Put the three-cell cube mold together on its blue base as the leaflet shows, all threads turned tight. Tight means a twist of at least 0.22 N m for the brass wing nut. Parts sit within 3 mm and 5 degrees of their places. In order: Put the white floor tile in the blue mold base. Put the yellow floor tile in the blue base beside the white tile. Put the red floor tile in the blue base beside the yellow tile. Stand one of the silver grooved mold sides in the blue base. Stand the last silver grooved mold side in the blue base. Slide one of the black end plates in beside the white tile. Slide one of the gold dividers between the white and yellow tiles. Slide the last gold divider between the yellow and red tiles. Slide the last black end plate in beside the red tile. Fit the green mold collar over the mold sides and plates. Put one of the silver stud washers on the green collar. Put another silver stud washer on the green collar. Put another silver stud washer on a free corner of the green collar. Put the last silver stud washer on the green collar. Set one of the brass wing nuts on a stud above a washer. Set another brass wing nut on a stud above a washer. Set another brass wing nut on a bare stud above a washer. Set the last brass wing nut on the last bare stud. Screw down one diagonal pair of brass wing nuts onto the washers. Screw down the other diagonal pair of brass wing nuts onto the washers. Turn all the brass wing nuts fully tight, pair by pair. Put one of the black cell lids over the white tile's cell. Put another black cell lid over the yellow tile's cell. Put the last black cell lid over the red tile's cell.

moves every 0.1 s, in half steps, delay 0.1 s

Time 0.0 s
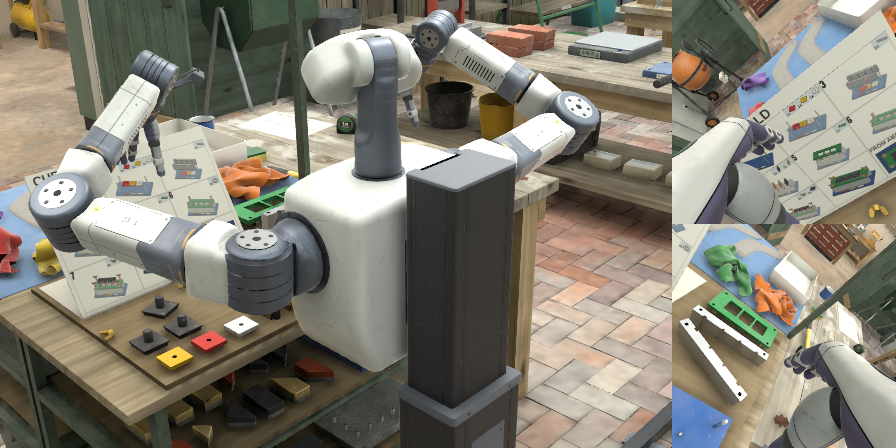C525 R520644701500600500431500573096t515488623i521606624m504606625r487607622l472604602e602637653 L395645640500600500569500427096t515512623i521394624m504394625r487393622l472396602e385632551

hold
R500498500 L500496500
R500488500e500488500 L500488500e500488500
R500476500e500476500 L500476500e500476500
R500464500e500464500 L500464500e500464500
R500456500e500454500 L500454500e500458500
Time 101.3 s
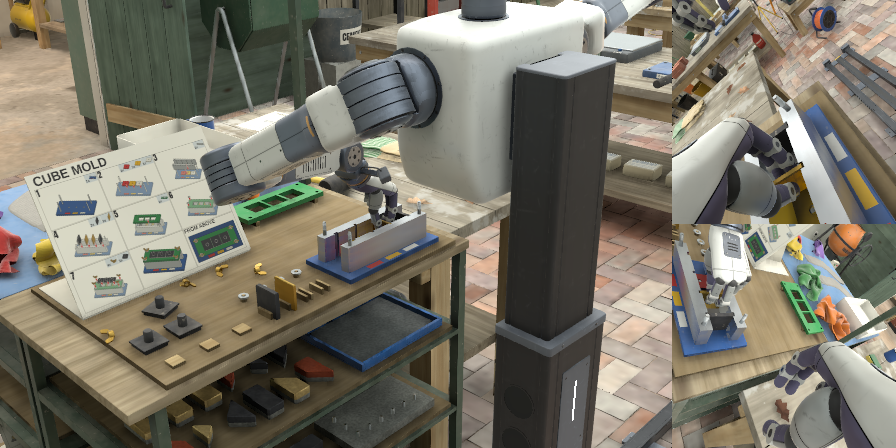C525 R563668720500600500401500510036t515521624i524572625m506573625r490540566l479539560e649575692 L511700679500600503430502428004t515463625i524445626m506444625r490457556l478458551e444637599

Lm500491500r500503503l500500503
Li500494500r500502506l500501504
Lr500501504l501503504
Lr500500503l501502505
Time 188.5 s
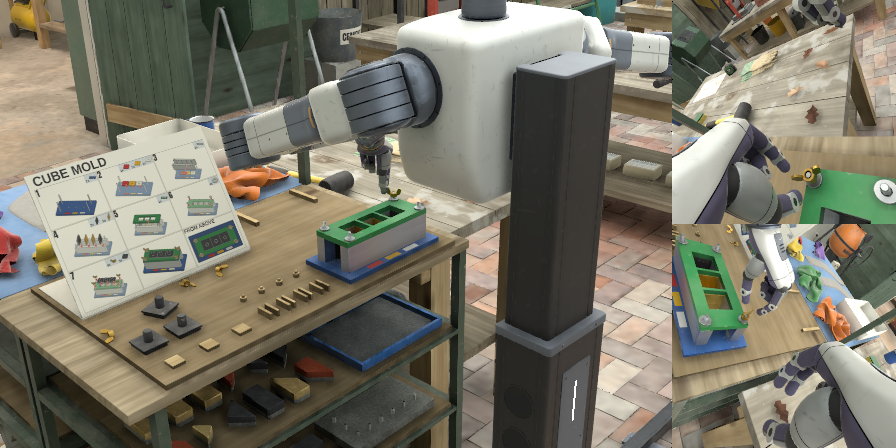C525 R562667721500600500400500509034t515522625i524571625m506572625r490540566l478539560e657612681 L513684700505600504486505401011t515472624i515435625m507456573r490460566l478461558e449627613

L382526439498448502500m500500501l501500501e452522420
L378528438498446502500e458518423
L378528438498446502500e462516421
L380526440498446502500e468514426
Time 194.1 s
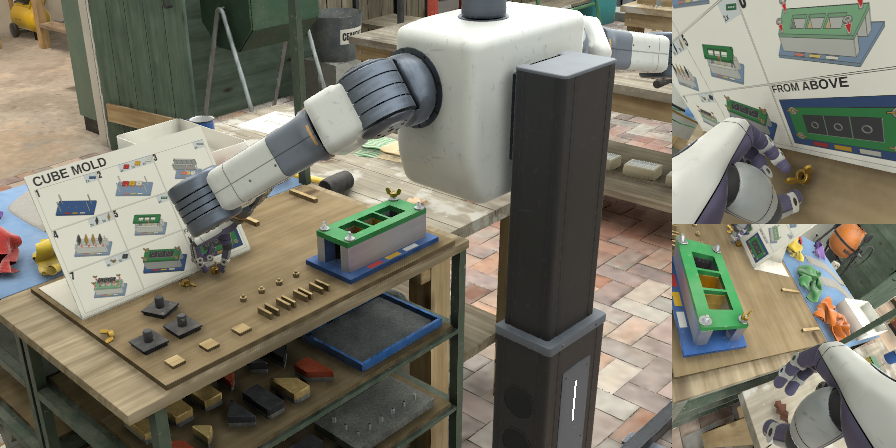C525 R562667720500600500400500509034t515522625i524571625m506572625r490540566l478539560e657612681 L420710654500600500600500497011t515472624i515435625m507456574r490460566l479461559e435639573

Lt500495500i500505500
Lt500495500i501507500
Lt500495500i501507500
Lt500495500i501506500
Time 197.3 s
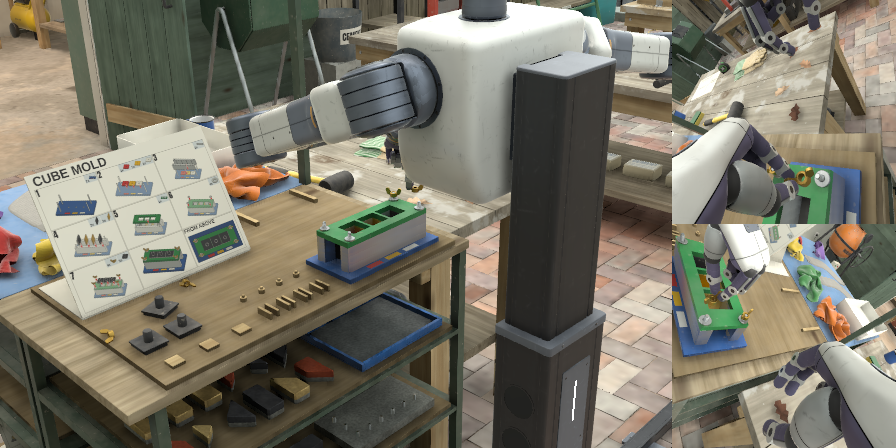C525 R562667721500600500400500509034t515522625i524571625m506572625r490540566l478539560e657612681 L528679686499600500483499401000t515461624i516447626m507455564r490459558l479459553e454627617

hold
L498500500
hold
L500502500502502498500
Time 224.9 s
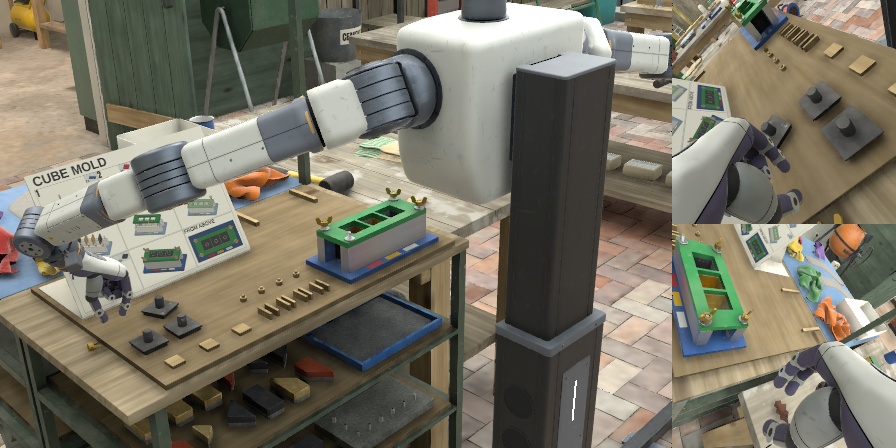C525 R562667720500600500400500509034t515522625i524571625m506572625r490540566l478539560e657613681 L381704598499600500422499437011t515471624i515435626m507457574r490460566l478461559e425621557

hold
hold
hold
L500492498500490500500t500499500i500502499
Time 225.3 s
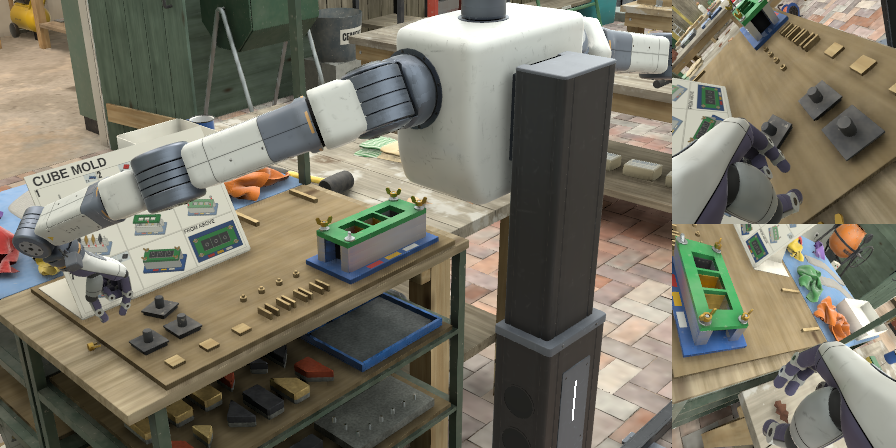C525 R562667720500600500400500509034t515522625i524571625m506572625r490540566l478539560e657613681 L381704599499600500422499437011t515471624i515435626m507457574r490460566l478461559e425621557

L498486496500478500500
L495490493500458500500i500501500
L493500491500440500500
L491504491502430500500e509478418
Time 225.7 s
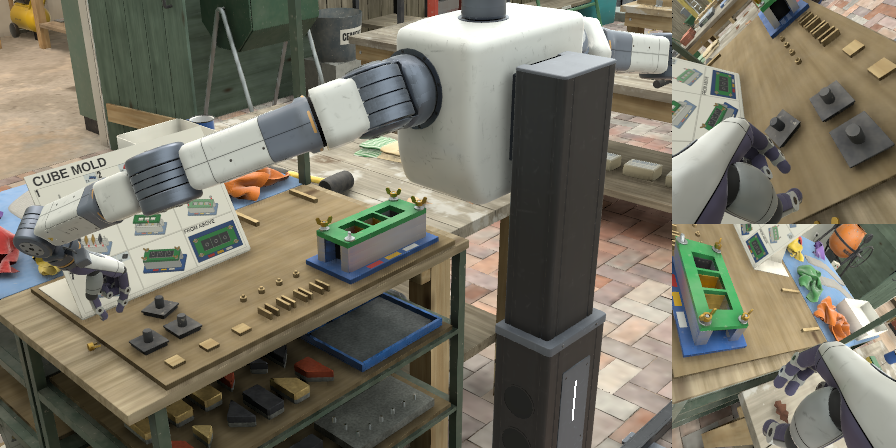C525 R562667720500600500400500509034t515522625i524571625m506572625r490540566l478539560e657613681 L380703598500600499436499423009t515470624i515436625m507457574r490460566l478461559e425619550

L491504489502426500500e511470421
L493504491502424500500e512472427
L493504491500424500500
L493504491500424500500
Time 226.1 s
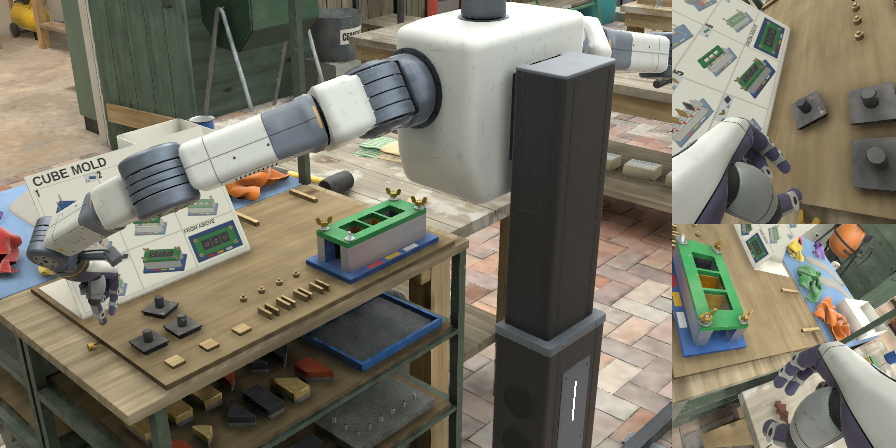C525 R562667720500600500400500509034t515522625i524571625m506572625r490540566l478539560e657612681 L378704596500600500482500402009t515470624i515436626m507457574r490460566l478461559e427614534

L491504491502426500500
L491506491502432502500
L491504491500436502500
L492502495500446500500
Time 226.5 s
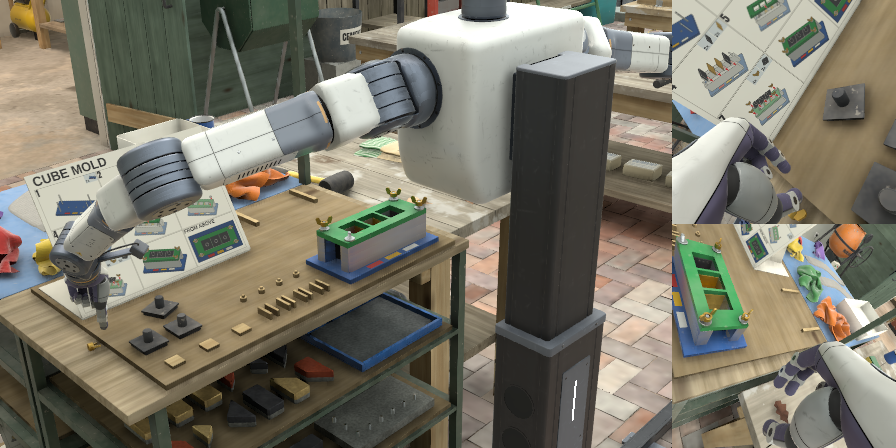C525 R562667720500600500400500509034t515522625i524571625m506572625r490540566l478539560e657612681 L377705594500600499530500405009t515470624i515436626m507457574r490460566l478461559e429610525

L496502498502458500500e494470503
L496502498500468500500
L496502498500474500500
L496502498500474500500
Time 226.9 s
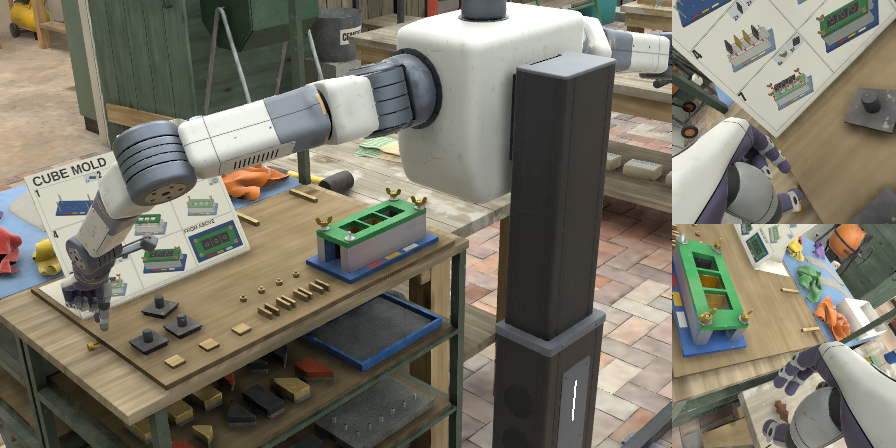C525 R562667720500600500400500509034t515522625i524571625m506572625r490540566l478539560e657612681 L376705593500600500555500417009t515470624i515436626m507457574r490460566l478461559e428604525

L498502496500474498500
L498502498500470498500
L497504494500462500500
L493502493500456502500
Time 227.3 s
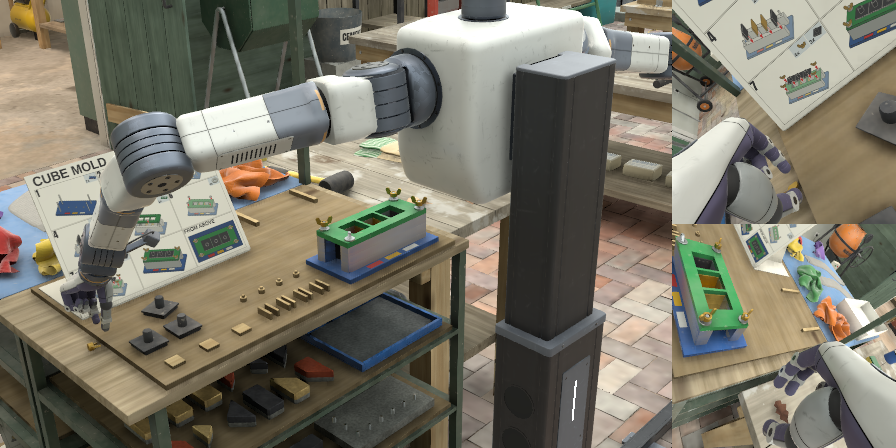C525 R562667721500600500400500509034t515522625i524571625m506572625r490540566l478539560e657612681 L376706593501600500570499429009t515470624i515436626m507457574r490460566l478461559e427602526

L491500491500448502500
L491502493500438500500
L491504493500430500500
L491504495500426500500
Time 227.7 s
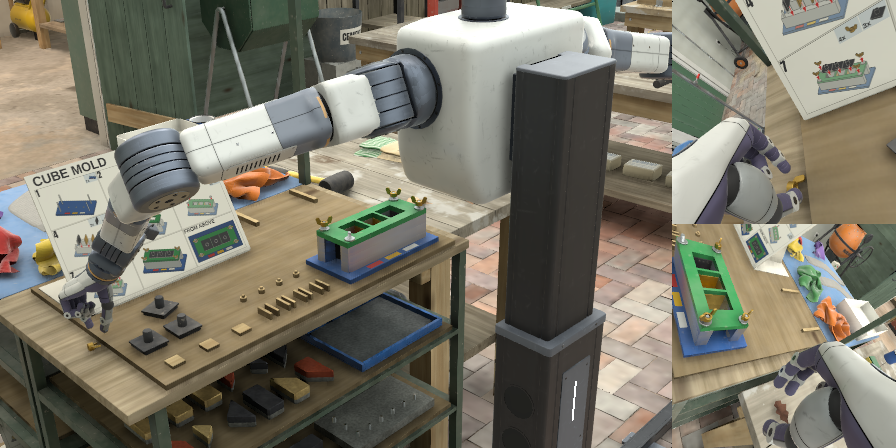C525 R562667720500600500400500509034t515522625i524571625m506572625r490540566l478539560e657612681 L374706591500600500592500460009t515470624i515436626m507457574r490460566l478461559e429606524

L491504493500424502500
L491506491500424500500
L491506489500424500500
L491506491500426500500
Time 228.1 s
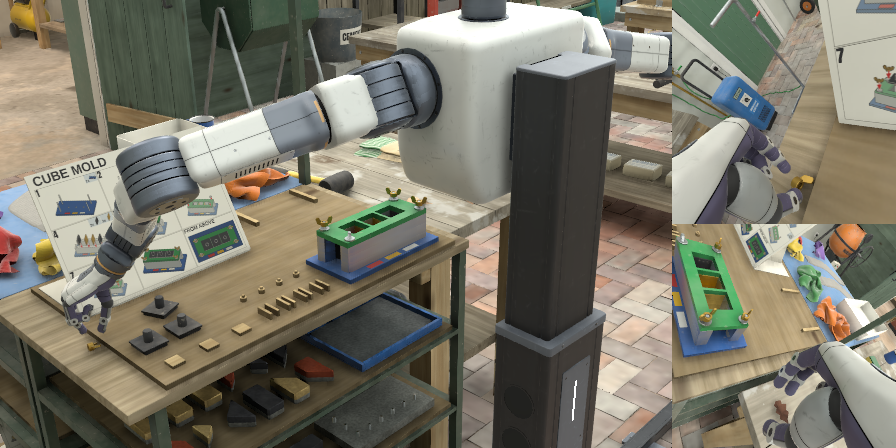C525 R562667720500600500400500509034t515522625i524571625m506572625r490540566l478539560e657612681 L372707589500600500599500511009t515470624i515436626m507457574r490460566l478461559e427611529

L493504493500434500500e489516547
L494502495500448500500
L496502496498466500500
L500502498498484500500
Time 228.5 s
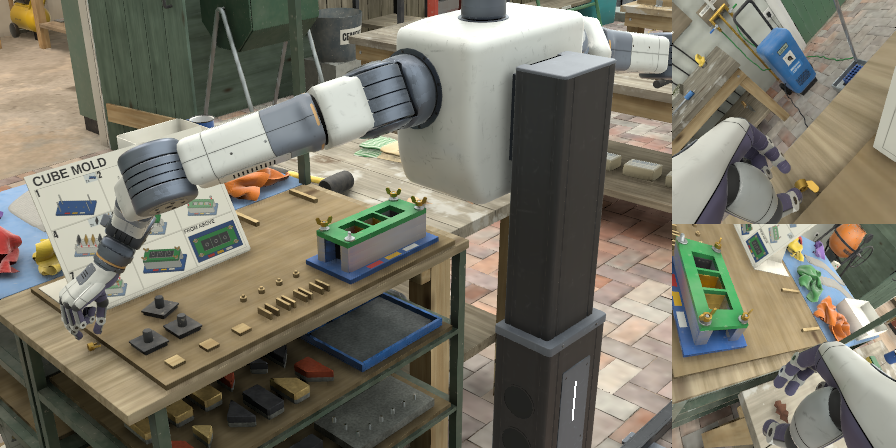C525 R562667721500600500400500509034t515522625i524571625m506572625r490540566l478539560e657613681 L371707588500600501586500550009t515470624i515436626m507457574r490460566l478461559e425614537

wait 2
L500500500
hold
L498508500
L498518500
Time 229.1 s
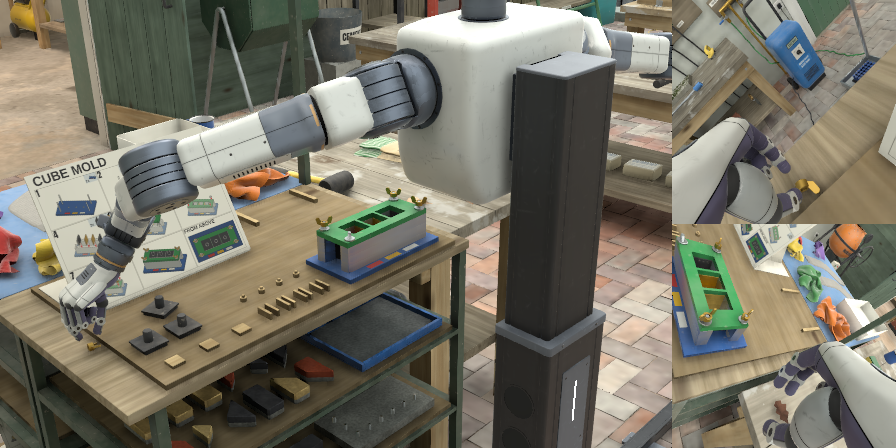C525 R562667720500600500400500509034t515522625i524571625m506572625r490540566l478539560e657613681 L371708588500600500584500554009t515470624i515436626m507457574r490460566l478461559e425615539

L500526500
L500524502
L500522502
L500520500
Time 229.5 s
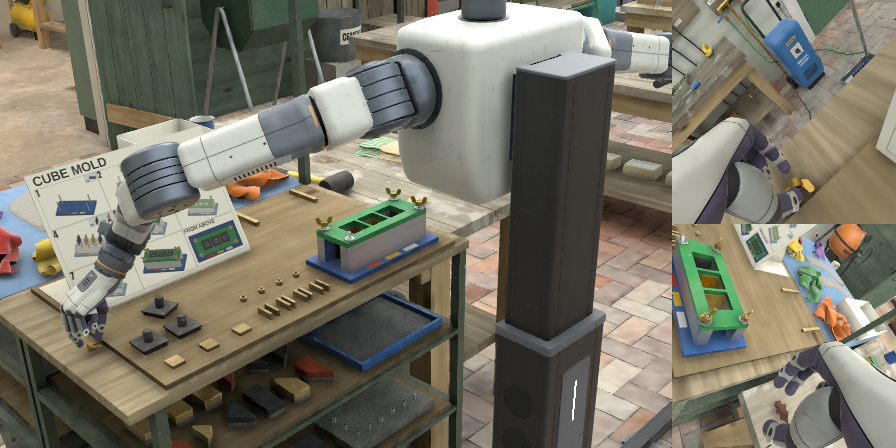C525 R562667720500600500400500509034t515522625i524571625m506572625r490540566l478539560e657613681 L371712588500600500584500554009t515470624i515436626m507457574r490460566l478461559e425617541

L500514500
hold
L500502500
hold
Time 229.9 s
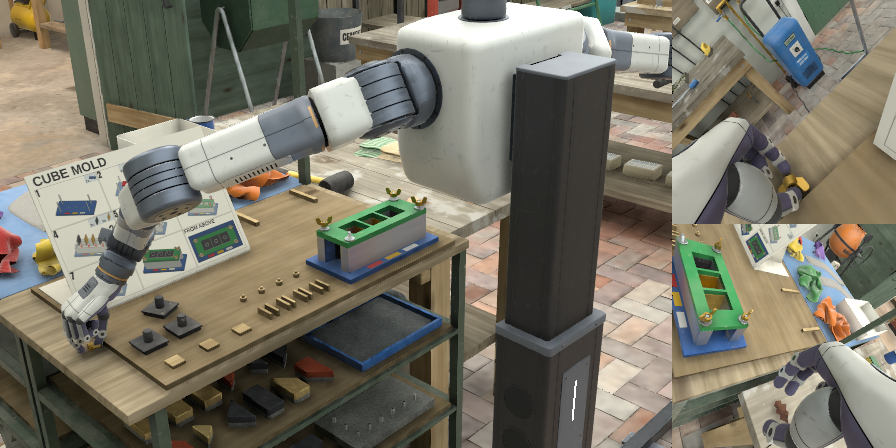C525 R562667720500600500400500509034t515522625i524571625m506572625r490540566l478539560e657613681 L371715588500600500584500554008t515469624i515436626m507457574r490460566l478461559e426619542

Lt500502501
Lt500497501i501506500
hold
Lt500495500i501506500
Lt500494500i501506500
Lt500493500i500506500
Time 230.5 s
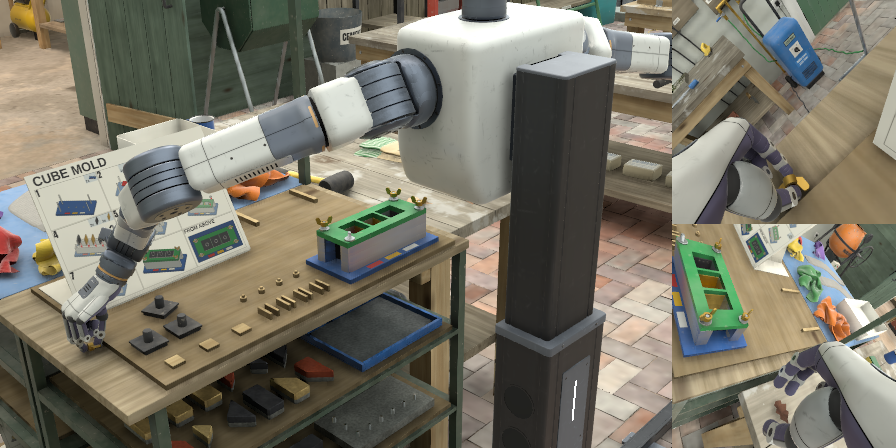C525 R562667720500600500400500509034t515522625i524571625m506572625r490540566l478539560e657613681 L371715588500600500584500554002t515466625i516442626m507457574r490460566l478461559e426618542

Lt500494499i501506499
Lt500496498
Lt501491497i502509497m500500498r500500498l500499498
Lt501490496i501509496m500500497r500500497l501500497
